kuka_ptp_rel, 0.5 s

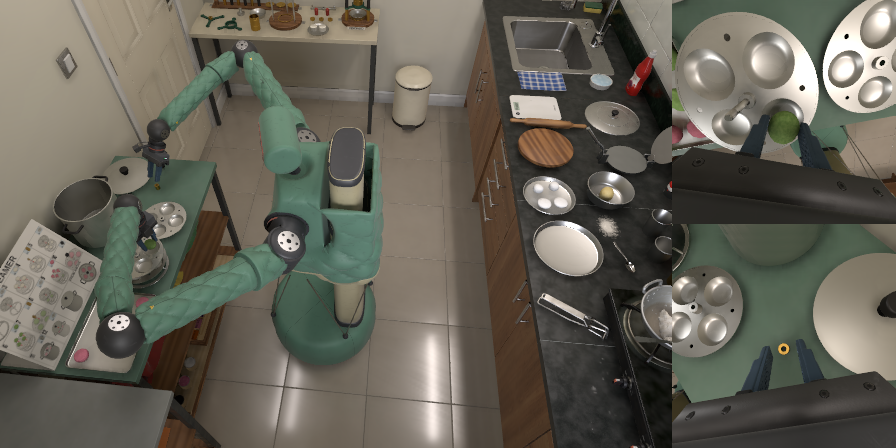R joints 116 57 -118 120 -79 48 -3, 715 -194 847, 25 44 -86, 87 -50 0, 34. L joints 117 50 -109 127 104 -82 46, 598 169 889, 0 0 -100, -45 -89 -1, 41. Torso joints 454. Base. Camera -198 1069 2274, 7 -60 -80, -100 -8 -2

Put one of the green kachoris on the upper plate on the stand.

R: PTP_REL {A1 -0.80, A2 0.01, A3 -0.22, A4 -0.04, A5 -0.82, A6 -0.61, A7 0.08}
L: GRIP(39.9)
SET_base({forward 0.0, left -0.1, turn_left -0.07})
